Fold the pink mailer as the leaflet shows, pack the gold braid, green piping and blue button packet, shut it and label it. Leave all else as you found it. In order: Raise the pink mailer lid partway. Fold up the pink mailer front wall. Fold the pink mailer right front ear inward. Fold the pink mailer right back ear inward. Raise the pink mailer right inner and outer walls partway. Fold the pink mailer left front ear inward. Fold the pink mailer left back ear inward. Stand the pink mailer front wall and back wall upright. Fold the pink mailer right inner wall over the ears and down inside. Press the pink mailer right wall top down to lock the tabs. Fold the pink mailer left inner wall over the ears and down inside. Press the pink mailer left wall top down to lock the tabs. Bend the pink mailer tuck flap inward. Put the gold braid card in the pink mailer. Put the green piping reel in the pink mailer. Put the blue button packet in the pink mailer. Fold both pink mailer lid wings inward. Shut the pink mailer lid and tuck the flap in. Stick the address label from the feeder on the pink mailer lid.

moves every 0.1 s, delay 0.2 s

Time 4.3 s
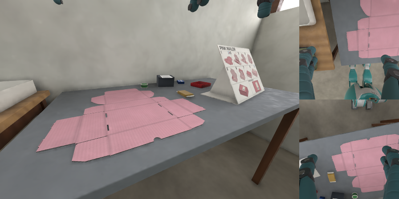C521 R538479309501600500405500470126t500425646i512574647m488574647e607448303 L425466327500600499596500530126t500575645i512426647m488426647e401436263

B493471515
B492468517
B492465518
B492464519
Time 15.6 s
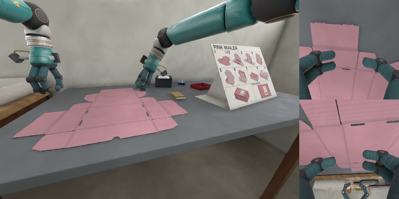C521 R489533367456589486527499404048t500467630i512532630m488532630e564470320 L412529342503599490471510595048t500533630i512468630m488468630e407463274

R531499505502498481500e492493501
R527497505501499483500e492493500
R524494506501499485500e491493500
R521495504501499487500e494495500
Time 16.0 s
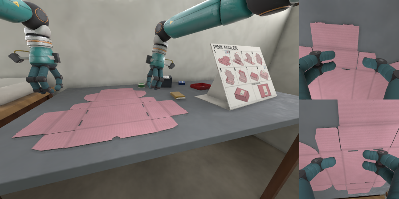C521 R503532370483598488530494405048t500467630i512532630m488532630e561467320 L412529342503599490471510595048t500533630i512468630m488468630e407463274

R518493504501500489500e495496500
R514496503500500491500
R509496502500500494500
R506497501501500496500
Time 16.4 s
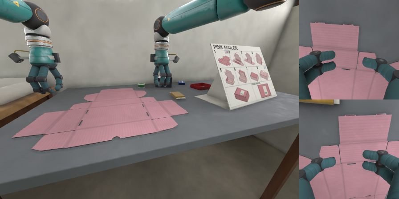C521 R512530372500599489530490405048t500467630i512532630m488532630e558465320 L412529342503599490471510595048t500533630i512468630m488468630e407463274

hold
hold
hold
R499518501 L501518501
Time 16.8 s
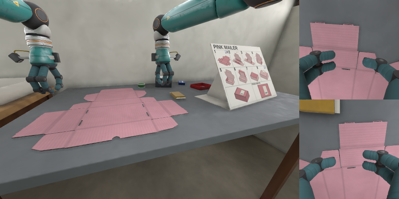C521 R513529372503599490529490405048t500467630i512532630m488532630e558464320 L412529342503599490471510595048t500533630i512468630m488468630e407463274

R498535501 L502535502
R497544501 L503543503
R497539502500501500500 L503538504
R499528501 L502528502
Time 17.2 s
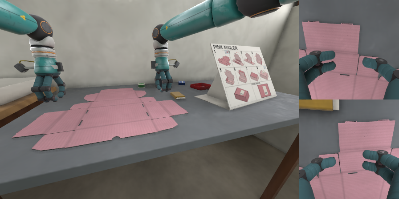C521 R512541372503599490529489405048t500467630i512532630m488532630e556471320 L413541343503599490471510595048t500533630i512468630m488468630e409470275

R500516500 L501516500
R500508500 L500509500
R499506499 L500507500
R499504497 L502503498
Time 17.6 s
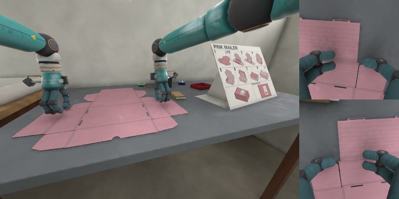C521 R512550372503599490528489405048t500467630i512532630m488532630e553476319 L413550344503599490471510595048t500533630i512468630m488468630e412475277

R500502493 L504501494
R501499489 L505500490
R502499486 L506499487
R503500486 L506499485
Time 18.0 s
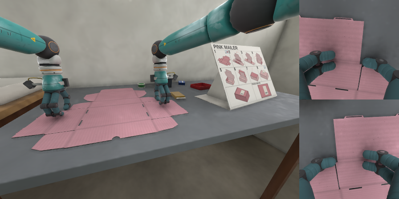C521 R512551370503599490528489405048t500467630i512532630m488532630e557475320 L415551341502599490471510595048t500533630i512468630m488468630e409474275

R504500485 L505500484
R505500483 L505500483
R505500481 L505500482
R505500480 L505500480
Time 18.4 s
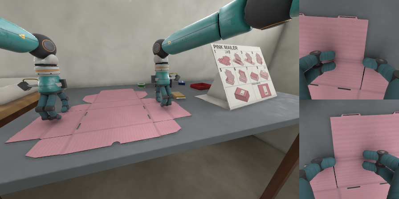C521 R514551363503599490528490405048t500467630i512532630m488532630e565474320 L417551335502600490471510595048t500533630i512468630m488468630e401472270

R506500479 L506500478
R507500478 L506500477
R507500478 L506500477
R506500477 L507500477500500499500
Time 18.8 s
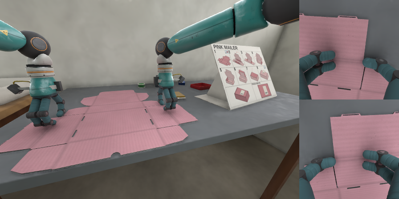C521 R517550354503599490528490405048t500467630i512532630m488532630e574472319 L420551326502600490471510595048t500533630i512468630m488468630e394469265

R506501477 L507500477
R506501478 L506500477
R506500479 L506500478
R506499480500499500500 L506499479
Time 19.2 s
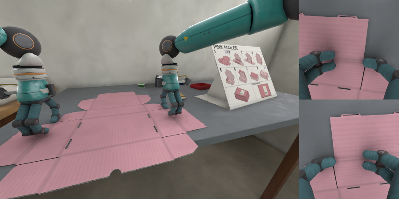C521 R519551344503599490528490405048t500467630i512532630m488532630e581470317 L423551316503600491471510595048t500533630i512468630m488468630e388467259

R505500480 L506499480
R505500482 L505500483
R504500485 L504501485
R503500488 L504500487
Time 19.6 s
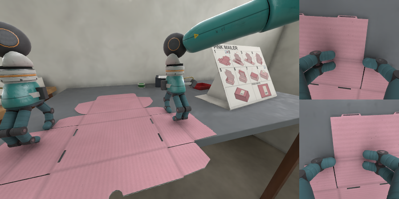C521 R522550336503599490529490405048t500467630i512532630m488532630e586469316 L425551307503600491471510595048t500533630i512468630m488468630e385465255

R502500490 L503500490
R502500495 L501500495
hold
R500497501 L500497501
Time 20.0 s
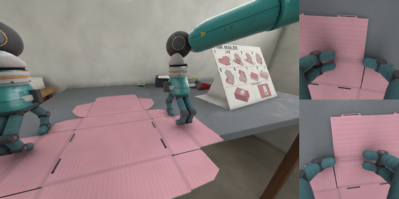C521 R523550332503599490529490405048t500467630i512532630m488532630e588469315 L427551303503600491471510595048t500533630i512468630m488468630e383465253

R499493503 L499493503
R498484505 L499484505
R498476505 L499476505
R499469504 L499469504e500482498
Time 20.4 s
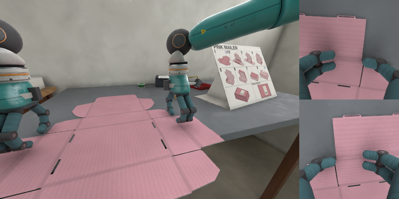C521 R523547333503599490529490405048t500467630i512532630m488532630e588467315 L426547304503599490471510595048t500533630i512468630m488468630e383463253

R499469502 L499469502
R500480501 L499480501
hold
L500500501
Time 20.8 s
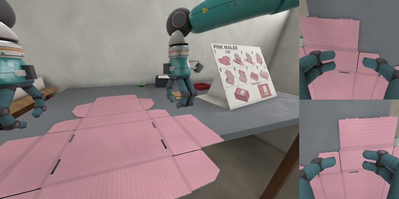C521 R523536334503599490529490405048t500467630i512532630m488532630e589462315 L426536305503600491471510595048t500533630i512468630m488468630e383457252

hold
hold
hold
B496500500
B484501500
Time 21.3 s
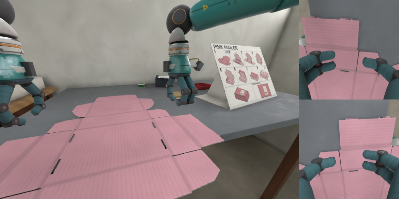C521 R523536334503599490529490405048t500467630i512532630m488532630e589462315 L426536305503599490471510595048t500533630i512468630m488468630e383457252

R500499499 B468501499
B455501499
B449501499
R501499499500500501500 B451501499
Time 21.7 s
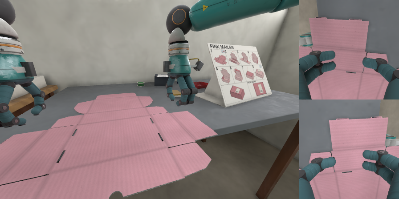C522 R522536334504599490529489405048t500467630i512532630m488532630e589462316 L426536305503599490471511595048t500533630i512468630m488468630e383457254

B460501499
L499501502 B476500500
hold
hold
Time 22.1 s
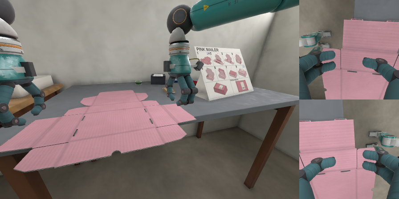C521 R522535334502599490529490405048t500467630i512532630m488532630e589462316 L426535306503600491471510595048t500533630i512468630m488468630e383457253

hold
hold
hold
hold
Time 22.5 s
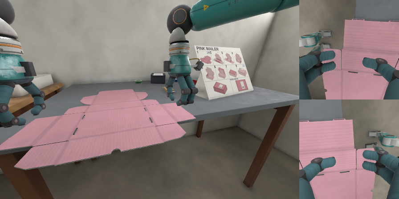C521 R523535334503599490529489405048t500467630i512532630m488532630e589462314 L426536305503599490471510595048t500533630i512468630m488468630e383457252

hold
R497500508503493502500 L509502500501492499500
R495498514507487504500 L518504498503485499500
R494498517509484505500 L522505498504482499500
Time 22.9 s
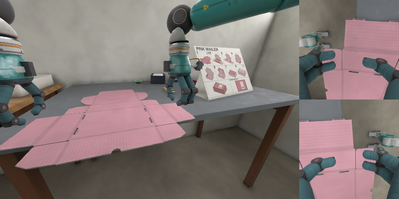C521 R522535334502599490530490405048t500467630i512532630m488532630e589462314 L426536305503600491470510595048t500533630i512468630m488468630e383457252

R494499518509484505500 L522505498504481498500
R494499518508484505500 L521505498504481498500
R494499517508484505500 L521505498504482499500
R494499517509484505500 L522505498504482499500
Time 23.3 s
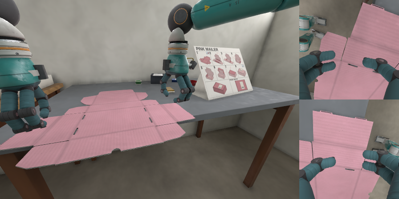C521 R519535342496600503552504415048t500467630i512532630m488532630e590462314 L435538305507600498445505584048t500533630i512468630m488468630e384458253

R494499518509484505500 L522505498504482498500
R494498518508484505500 L521505498503481498500
R494499518508484505500 L521505498503481498500e508501509
R494499517508484505500 L522505498504482498500
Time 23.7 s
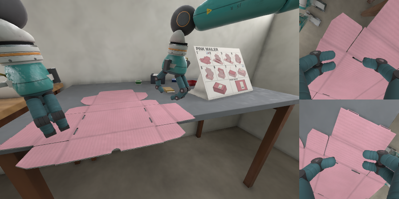C521 R516534350486598513570519431048t500467630i512532630m488532630e591463314 L445540305508600506425502566048t500533630i512468630m488468630e385459255

R494499517509485505500 L522504498504482498500
R494499518509485505500 L522505498504481499500
R494499518508484505500 L521507498504481499500
R495499518508484505500 L520514498503483498500
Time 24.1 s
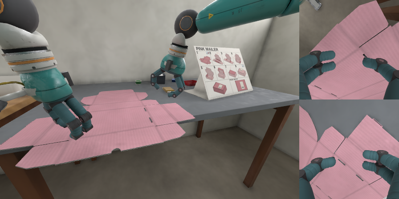C521 R513533359474594521583533455048t500467630i512532630m488532630e593465313 L455542304506599515408500540048t500533630i512468630m488468630e390461261

R494499518509484505500 L517520499502486498500
R494499518509484505500 L510518499502492499500
R494499518508484505500 L503511500501497500500
R494499518508484505500e498506501 L500509499e502502501
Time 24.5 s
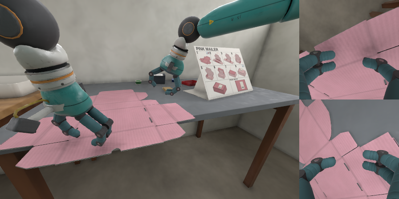C521 R510533366463590524588543477048t500467630i512532630m488532630e594467313 L462548304505598520402500522048t500533630i512468630m488468630e394466265

R494500517508484505500 L499509500
R494499518509484505500 L499509500
R494500518509484505500 L500509500
R493500519508483505500 L500506500
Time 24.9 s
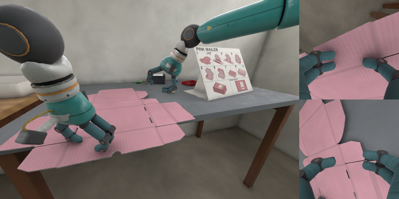C521 R507533374449582524586551507048t500467630i512532630m488532630e593472313 L462553304504598521402500520048t500532629i512468630m488468630e395469266

R492501521508484505500
R488504527508484505500
R484508531508486504500 Lt500501501
R483511529505491502500
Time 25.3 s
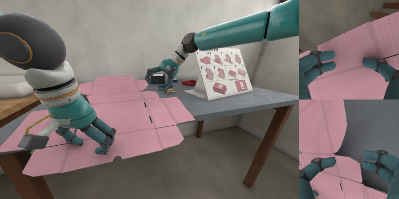C521 R502533384437575519576555533048t500467630i512532630m488532630e585480315 L462554304504598521402500520048t500533629i512468630m488468630e395470266

R484512525
R485512523501500500500
R488510519 Lt500501501
R494506510
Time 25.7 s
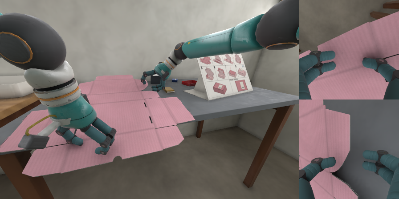C521 R496537394434573517572556541048t500467630i512532630m488532630e571484318 L462554304504598521402500520048t500533629i512468630m488468630e395470266

hold
Lt500502501
hold
hold
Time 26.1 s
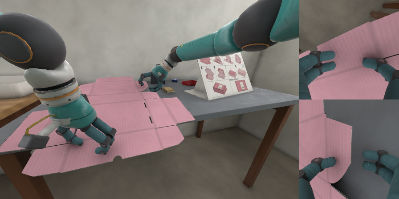C521 R493539397434573517572556541048t500467630i512532630m488532630e558485318 L462554304504598521402500520048t500533629i512468630m488468630e395470266

hold
R500500501
hold
hold
Lt500502501
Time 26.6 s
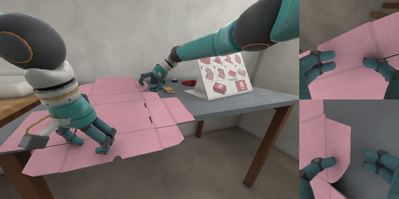C521 R493539398434573518572555541048t500467630i512532630m488532630e558485318 L462554304504598521402500520048t500533629i512468630m488468630e395470266

Lt500502502
hold
R493501499 Lt500501502
R484502496
R478502494
R478502494
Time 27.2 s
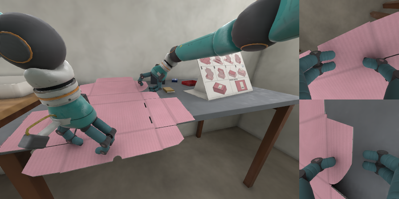C521 R490540397434573518572555541048t500467630i512532630m488532630e556485318 L462554304504598521402500520048t500533630i512468630m488468630e395470266

R478502494 L499500500t500501502
R479501494 L499496500
R485500496 L499491503504500498500t500500501
L498487507510500497500
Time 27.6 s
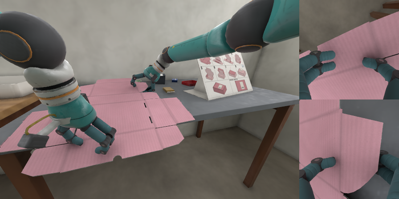C521 R481540394434573518572555541048t500467630i512532630m488532630e553486318 L462553304504598520402500520048t500533631i512468630m488468630e395469266

L494486518515500497500t500500499
L491485531517500496500e488497489
L488487539518500495500e488500489
Ri500500501 L488489542518500496500t500500499e487515487
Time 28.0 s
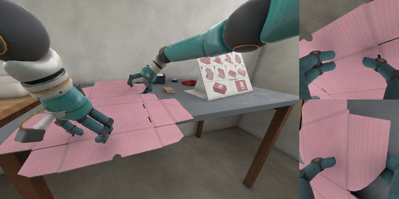C521 R480540393434573518572555541048t500467630i512532630m488532630e552486318 L461548310507593536402500520048t500533631i512468630m488468630e392469263

L488494540518500496500e487531484
L488497537519500496500e489537483
L491505526516500496500e492536484
L495510514512500497500e496532486
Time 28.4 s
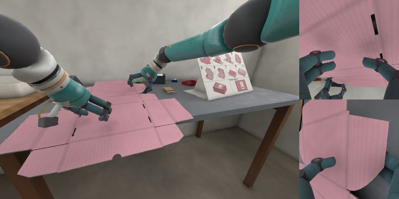C521 R480540393434573518572555541048t500467630i512532631m488532630e552486318 L455544328512580559402500520048t500533630i512468630m488468630e387474257

L498511505507500499500e499524490
L499512500e500518494
R501496498502498501500i500500499 L500510500e501514496
R502489496504496503500 L500510499i500500501e501513496
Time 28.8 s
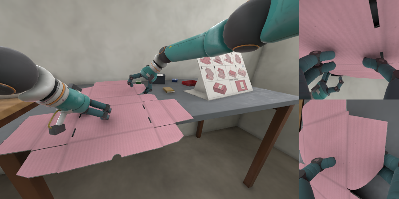C521 R480540393434573518572555541048t500467630i512532631m488532630e552486318 L453547334515570570402500521048t500533630i512468630m488468630e385487252

R503483494505495505500 L500508499500500500500
R503482492506495506500
R504479490508494507500i500498499 Li500499503
R505479488509493507500
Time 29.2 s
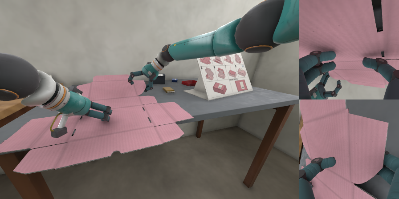C521 R481534391428567518566557550049t500467630i512534631m488532631e563486318 L454548334516569571402501521048t500533630i512469628m488468630e385491250

R505481486508491505500i500497499m500499500 Li500498504
R505482485508490503500
R505484484508490501500i500497499 L498507499i500497505
R506485483508489499500m500498499
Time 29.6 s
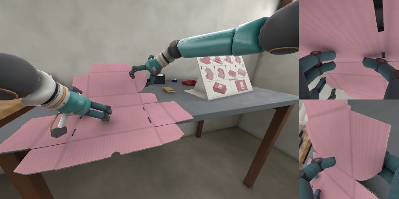C521 R483526385421559517554554564049t500467630i512533630m488533631e575487317 L454548334516569571402501521048t500533630i512469629m488468630e385491250

R507486482507488499500 Li500497505
R507487481507488499500i500498500m500497499
R507489481508488499500 Li500496504
R508489480508488500500i500500501
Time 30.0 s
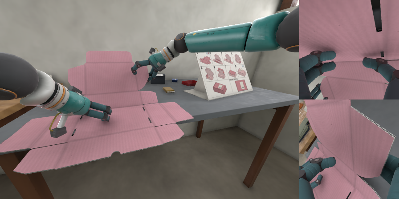C521 R485520378419558511544547577048t500467630i512531630m488534631e581486316 L454548334516569571402501521048t500533630i512469630m488468630e385491250

R509491479507488500500i500501501m500496498
R509492479507488500500 Li500496504
R508495478508488501500i500501500m500495498
R509496478508488501500
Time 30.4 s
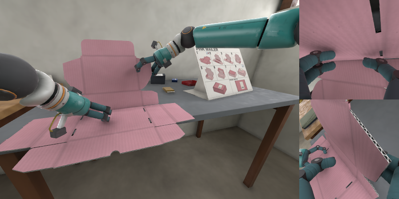C521 R489515368418557503527535589048t500467630i512531631m488533631e589485313 L453548334516569570402501521048t500533630i512468631m488468630e385491250

R509498477508488501500e516499493
R509499477508488501500
R510501477507488502500 Li500497503
R510503478507488502500
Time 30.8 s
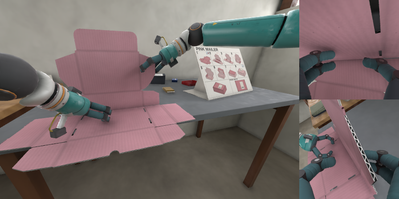C521 R494514358417556495510524597048t500467630i512532631m488532630e596485310 L453548334516569571402501521049t500533630i512467631m488468630e385491250

R510505478508488502500
R510506478508488502500
R510508479509489503500
R509509480510491504500 Li500498502
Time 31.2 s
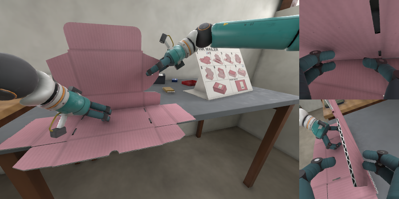C521 R498515348417554487492512599047t500467630i512532631m488531630e602488306 L453548334516569571402501521049t500533630i512467631m488468630e385491250

R508511480510492504500
R507512482509493503500
R506511485508495503500m500498500
R505510488507496503500 Li500499502
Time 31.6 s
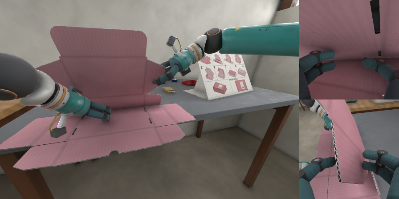C521 R501519340416551484481498598047t500467630i512532631m488531630e607490302 L453548334516569571402501521049t500533630i512467631m488468630e385491250

R503507493504497501500m500499500
R501503498 Li500499501
R500501500500499500500
hold
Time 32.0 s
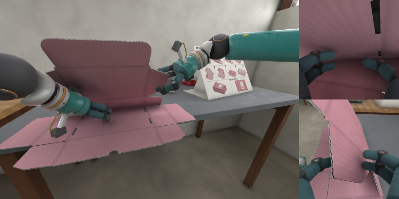C521 R503522336415550484476489596047t500467630i512532631m488531630e611493298 L453548334516569571402501521049t500533630i512467631m488468630e385491250

hold
R497495504496504499500m500500501
R494490509491508497500
R491485518487510495500 Li500500501
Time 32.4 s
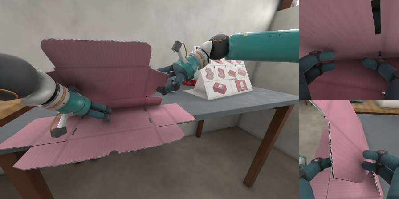C521 R503521336415550485477491597047t500467630i512532631m488531630e611493298 L453548334516569571402501521049t500533630i512467631m488468630e385491250

R489484528484511495500e481485519
R486487534484515496500m500500499
R485491536486518496500
R485495537487519496500 Li500500502
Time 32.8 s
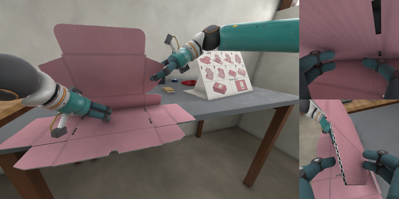C521 R499516345416553487491510599048t500467630i512532631m488532631e606488303 L454548334516569571402501521049t500533630i512467631m488468630e385492250

R485499538487520497500
R485504538487520498500
R486507537487520499500
R487511535488519499500
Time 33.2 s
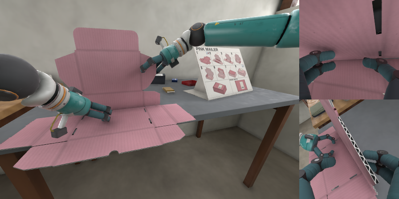C521 R492515361417556499520530593048t500467630i512532631m488532630e596485310 L454548334516569571402501521048t500533630i512468631m488468630e385492250

R488514532489519500500
R489516529489518500500 L498501497499501501500
R492517527490516501500 L498496496e497499497
R503516525491514501500 L499490497494501502500e500494502
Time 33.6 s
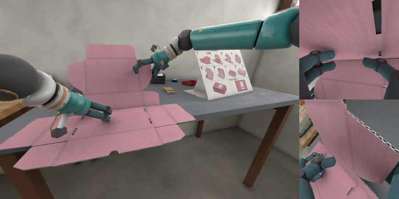C521 R486520377420558513546547575048t500467630i512532631m488532630e583485315 L453548334516569570402501521049t500533630i512467632m488468630e385491250

R517514521493511501500 L501485499489501503500t500502503i500496506m500495507e504485511
R533506517496508501500 L502487502489501503500t500506510i500489514m500489516e506482514
R544503509497506500500 L502496501490500503500t500519515i500482513m500482515e507487513
R543499492496510500500 L501499501492500503500t500518512e507490512
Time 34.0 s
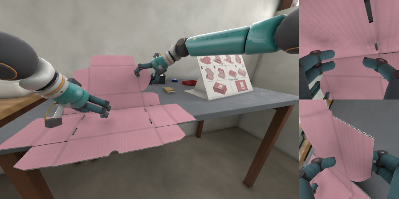C521 R492526386422559520557556561048t500467630i512532631m488532630e582487315 L453544333514578561403500522056t500535633i512462638m488462638e386486253

R535500473493516500500e554481480 L501500501492500502500i500491502m500491502
R529502462491519500500e552471477 L501500501492500502500
R525501459490520501500e543462477 L501499502492500502500i500498500m500498500
R521503459490519501500 L501501501492500502500t500501499
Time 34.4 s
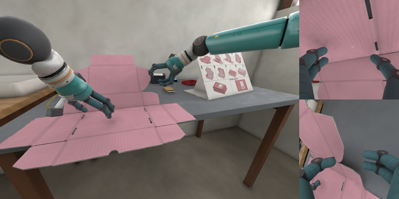C521 R507525381426561529567559546048t500467630i512532631m488532630e597483310 L453543333512584553402500522088t500553646i512448646m488449646e388483257

R519502463491517501500 L500500502493499502500t500501500
R517502465491517501500e521477482 L501500501494499502500
R515503465491517501500e518485483 L501500501494500501500
R513503464491518501500e516493484 L500500501493500501500
